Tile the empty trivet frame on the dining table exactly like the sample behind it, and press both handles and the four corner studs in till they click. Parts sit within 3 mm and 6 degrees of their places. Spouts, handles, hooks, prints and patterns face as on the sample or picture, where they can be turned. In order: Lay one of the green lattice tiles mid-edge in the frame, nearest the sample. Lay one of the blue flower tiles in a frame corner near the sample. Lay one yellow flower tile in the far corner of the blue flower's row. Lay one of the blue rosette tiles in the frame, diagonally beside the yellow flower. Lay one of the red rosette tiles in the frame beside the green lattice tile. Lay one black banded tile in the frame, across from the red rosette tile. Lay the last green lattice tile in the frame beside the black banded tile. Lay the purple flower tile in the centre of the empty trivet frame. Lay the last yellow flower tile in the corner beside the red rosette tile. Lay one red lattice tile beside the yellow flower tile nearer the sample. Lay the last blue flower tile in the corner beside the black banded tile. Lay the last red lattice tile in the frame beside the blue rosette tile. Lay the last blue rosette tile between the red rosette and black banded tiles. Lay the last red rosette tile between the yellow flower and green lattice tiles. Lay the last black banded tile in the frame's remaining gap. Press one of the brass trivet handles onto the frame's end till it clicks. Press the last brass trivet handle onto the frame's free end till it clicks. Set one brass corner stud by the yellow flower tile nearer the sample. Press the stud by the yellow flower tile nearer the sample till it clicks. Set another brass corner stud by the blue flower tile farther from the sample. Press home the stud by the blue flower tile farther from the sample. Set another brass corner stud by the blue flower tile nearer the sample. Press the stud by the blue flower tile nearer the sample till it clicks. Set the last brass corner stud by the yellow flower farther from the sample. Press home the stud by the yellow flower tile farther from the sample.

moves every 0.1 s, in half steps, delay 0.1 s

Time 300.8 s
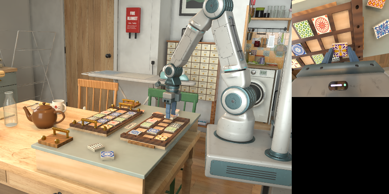C513 R528597558500600501550500587047e568467524

R444508425498486501500
R457510442498490501500
R473508463498492501500
R484506479
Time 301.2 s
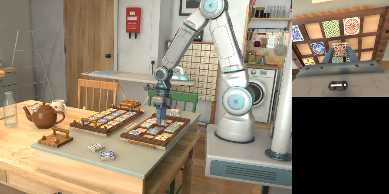C513 R517599543499600501542500591047e563468521

R494502492500498500500
hold
hold
R501500502
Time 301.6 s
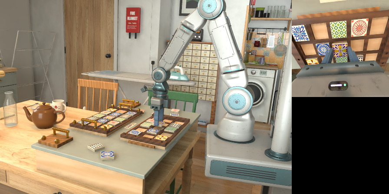C513 R516599542499600501540500592047e562468521

hold
hold
hold
R500512500
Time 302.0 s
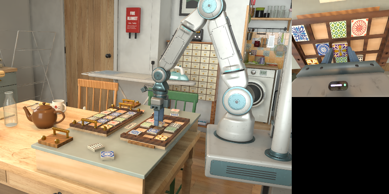C513 R516599542499600501540500591047e562468521

R500524500500500500507
R500524500
R501518502
R501510502
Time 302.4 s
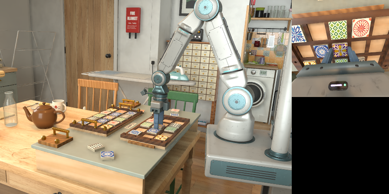C513 R516604542499600500540500591047e559470523

R500506500500500500510
R500502500500500500504
hold
hold
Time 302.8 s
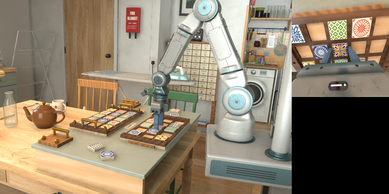C513 R516604542499600500540500591051e558470523

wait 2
R500488500
R498476504
R487472522500510500500
R472480546500522500500
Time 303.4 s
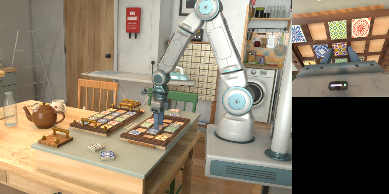C513 R516601543499600500541500591051e560469522

R460486570500530500500e483514530
R452486583500532500513
R450486590500534500500
R448488591500534500500
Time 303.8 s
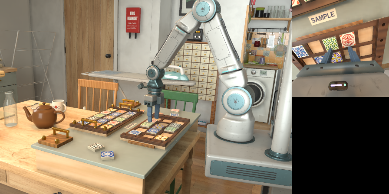C513 R507598558499600500560500580064e556473529

R448488591500532500500
R450488590500532500500
R450488590501534502500
R448488591501534502500
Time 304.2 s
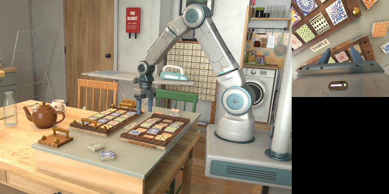C513 R496595577500600500577500563064e548480537

R447488589500532500500
R448488588500532500500
R448488588501532502500
R450488590503532500500
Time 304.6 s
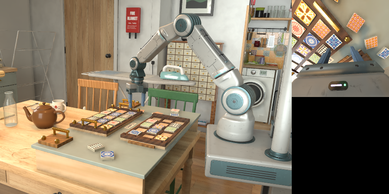C513 R485592596500600500590500543064e539490545

R448488591500534500500
R447492589500534500500
R452510586501532502500
R457530577503532500500
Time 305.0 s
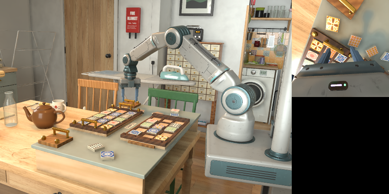C513 R474591614500600500598500519064e531506556

R464548559501530502500
R472552543501528502500
R484538529501520502500
R489520516501512502500
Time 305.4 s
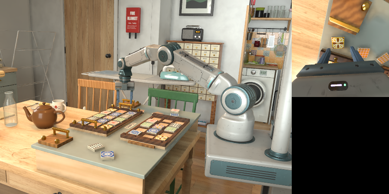C513 R468600626500600500600500498064e526523563

R495506506
hold
hold
hold
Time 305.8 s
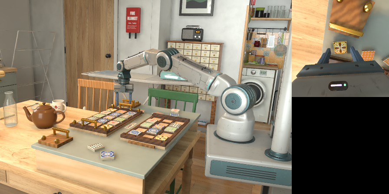C513 R467602627500600500600500495064e526525564

hold
R500514500
R500526500
R500528500
R500518500
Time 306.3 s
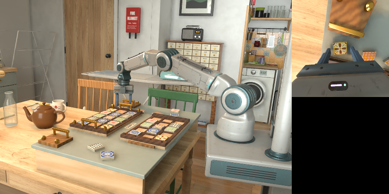C513 R467605627500600500600500495064e525526564

R500510500
hold
hold
R500498500500500500474
